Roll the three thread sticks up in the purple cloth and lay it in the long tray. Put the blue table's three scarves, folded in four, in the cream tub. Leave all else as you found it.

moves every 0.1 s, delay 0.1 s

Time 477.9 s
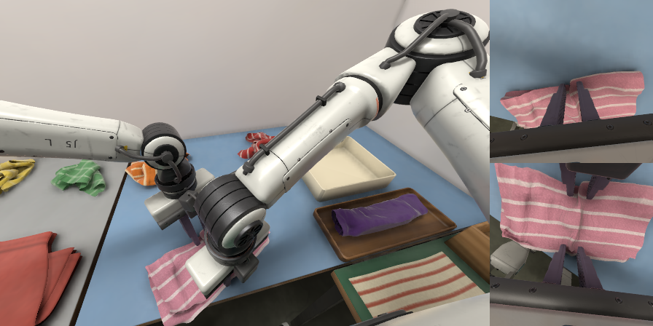C542 R489609283495600505572500569023e552513316 L470608303509599492572499569023e405510274 E485542

hold
R500503500500500501497 L499502499500500500497
hold
R500502499499500500497 L499503500499500500497
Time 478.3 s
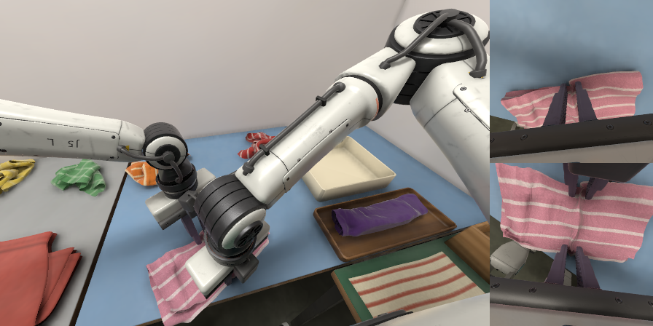C542 R489609283495600506572500569018e552513316 L470608303509599492572499569017e405510274 E485542

hold
R500502499500500500497 L500503499500500500497
hold
R500503500499500500497 L499503499499500500497
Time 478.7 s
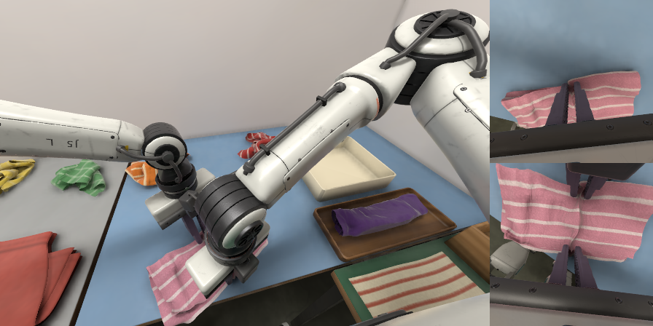C542 R489608283495600506572500569013e552513316 L470608303509599492572499569012e405510274 E485542

hold
R501503500500500500497 L499502499499499500497
R501502500500500500500
R500503499 L500503500500500500497
